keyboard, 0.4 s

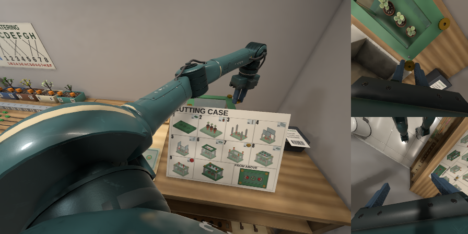R 315 160 -4, 0 100 0, -61 0 80, 110. L 292 327 538, -1 100 0, 93 0 38, 26. Base. Head 53 38. Camera 543, 0 62 78, 100 0 0

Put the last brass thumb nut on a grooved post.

L> a1 f26 x25
